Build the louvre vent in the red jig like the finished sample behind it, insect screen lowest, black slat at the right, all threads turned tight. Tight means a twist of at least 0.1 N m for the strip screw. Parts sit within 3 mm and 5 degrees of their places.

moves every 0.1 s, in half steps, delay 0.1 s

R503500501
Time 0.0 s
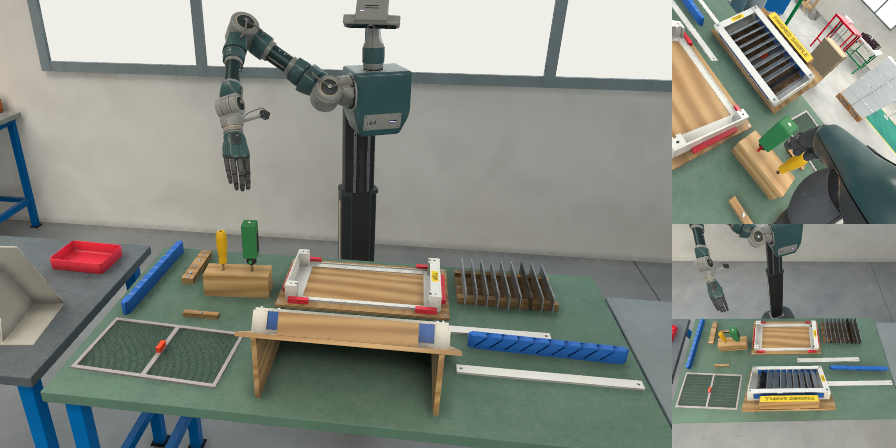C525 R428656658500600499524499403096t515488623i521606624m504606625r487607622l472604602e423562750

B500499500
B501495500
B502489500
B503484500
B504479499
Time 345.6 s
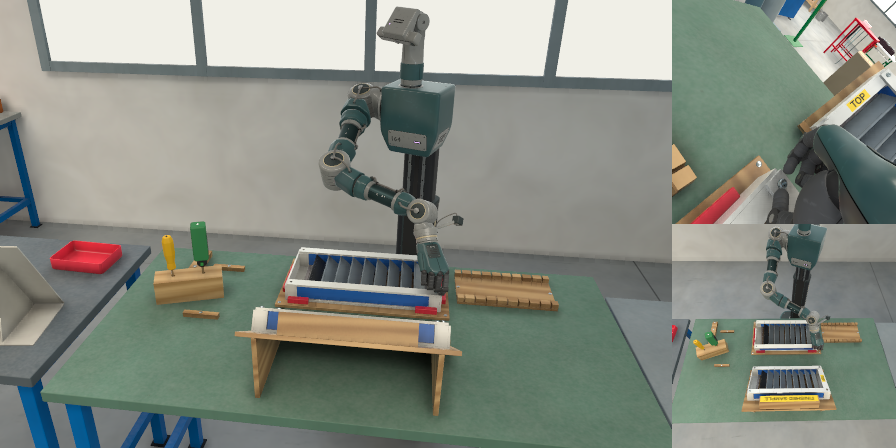C525 R566710590500600500521500402008t517530606i518564608m506543574r490541565l478539559e498651669

R452444520500510500500e448472509
R420464532500514500500e426484525
R403484538502518499500
R396500541502520499500
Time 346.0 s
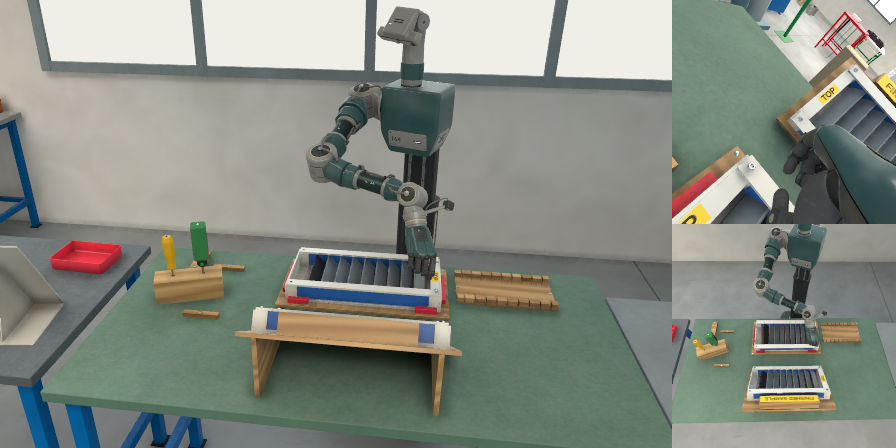C525 R552702595500600500512500401008t517530606i518564608m506543574r490541566l478539559e484647673

R395506544500520500500
R395506544500518500500e424500558
R396504541500520500500e428494559
R396504541503520501500
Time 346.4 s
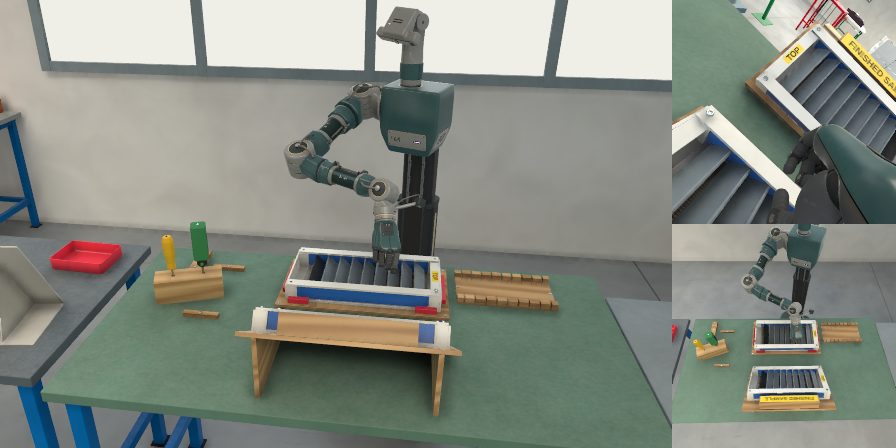C525 R530703604501600499497499400008t517530606i518564608m506543574r490541566l478539559e468648685

R396506541503520501500
R396506541501520502500
R396506541500520500500e447492569
R396504541500520500500e449486570
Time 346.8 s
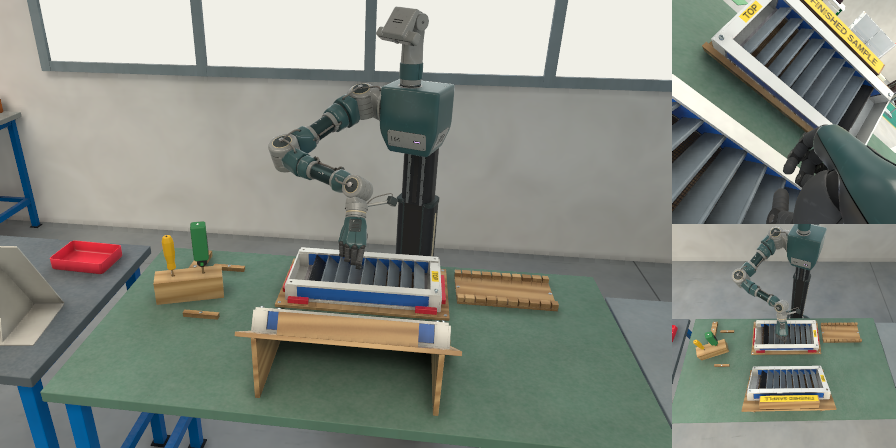C525 R508704612500600500483500401008t517530606i518564608m506543574r490541566l478539559e456647699

R396504541500518500500e456486570
R398506540501518502500e460488570
R398506540503520501500e466488568
R398506540502520499500e470488569
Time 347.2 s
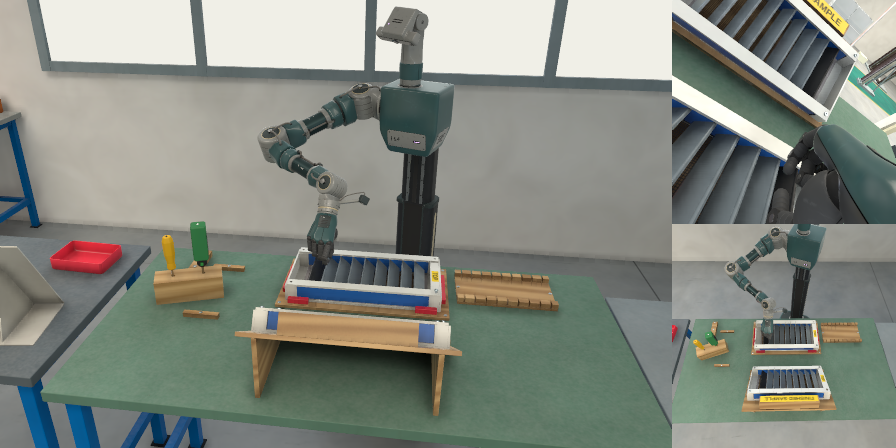C525 R486705621500600500470500405008t517530606i518564608m506543574r490541566l478539559e448645713

R396506541500520500500e473484570
R396508541500518500500e478486566
R396510541501518502500e481486563
R396512541501520502500e485488557
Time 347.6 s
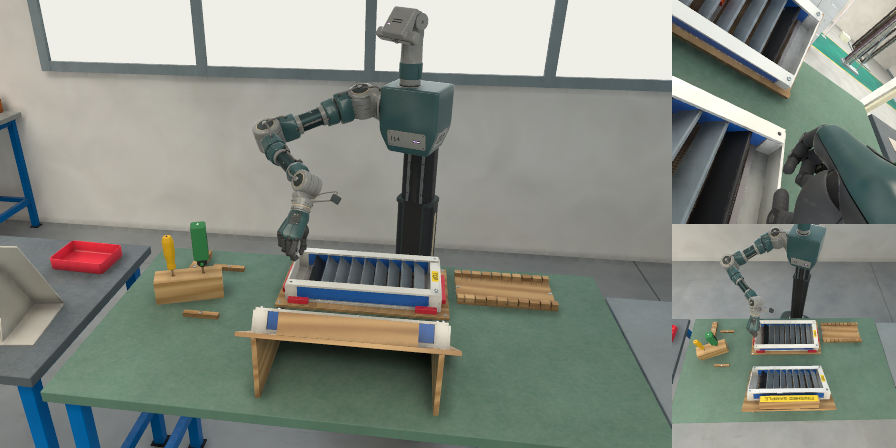C525 R464707629500600500458500409008t517530606i518564608m506543574r490541566l478539559e443642727

R398514540500520500500e488486554
R398516540500520500500
R398516540500520500500
R398516540500520500500
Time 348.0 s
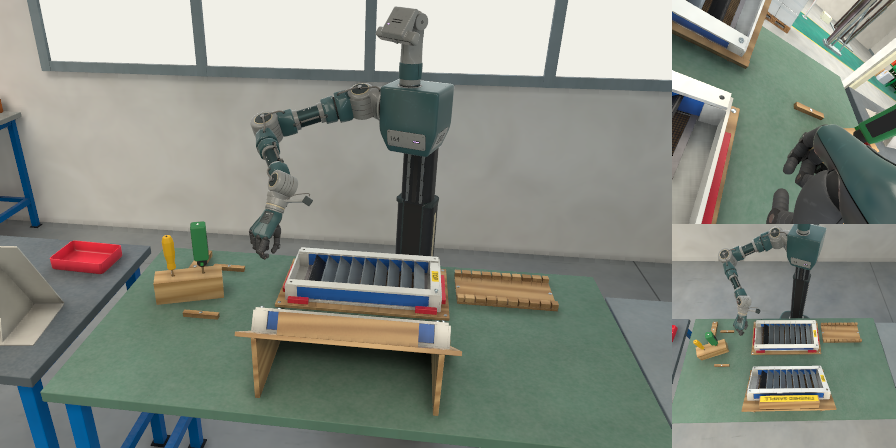C525 R442711637501600500445500416008t517530606i518564608m506543574r490541566l478539559e441640737

R396516541501520502500
R396516541501520502500
R398516540500520500500e498494518
R398516540498520501500e498494511
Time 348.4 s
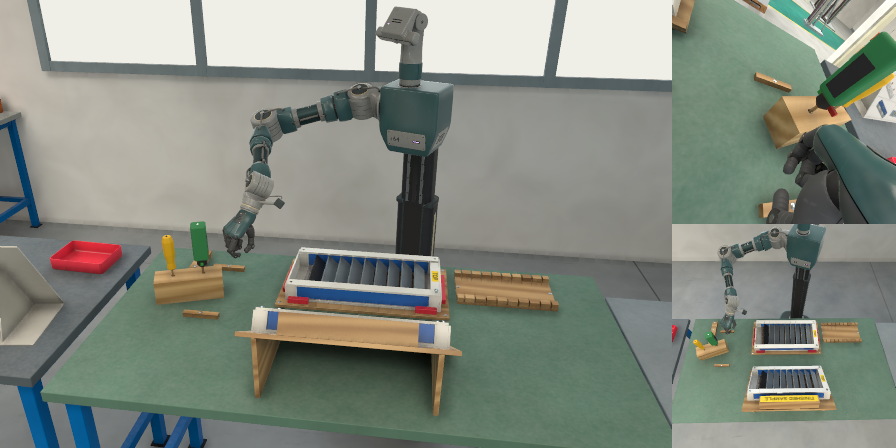C525 R420714646501600501434501425008t517530606i518564608m506543574r490541566l478539559e441639743

R396516541499520503500e499494509
R398516540501520502500
R400514540500520500500
R413514535500516500500
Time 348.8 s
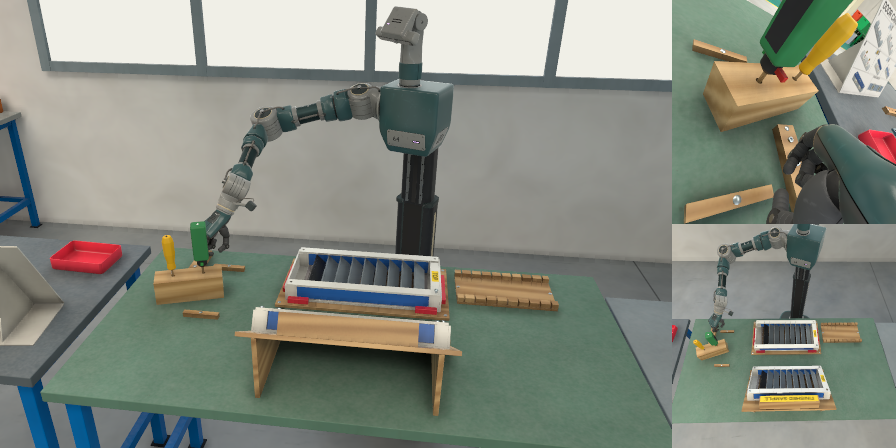C525 R398718654501600500424501435008t517530606i518564608m506543574r490541566l478539559e440638744

R435510526501512502500
R461504517499508503500
R486500507
hold
